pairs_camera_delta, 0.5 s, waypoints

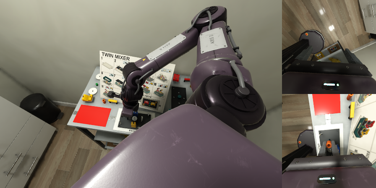R -76 103 642, -21 53 82, 14 -82 56, 16. L -414 354 355, -1 57 82, -72 -57 39, 110. Base. Head -46 56. Camera 686, 0 -56 -83

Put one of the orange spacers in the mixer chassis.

R: position x=+0 y=+7 z=+10 grip=-16 | L: position x=+0 y=+0 z=+0 | base forward=+0 left=+0 turn_left=+0.0 | head pan=+0.2 tilt=+0.0
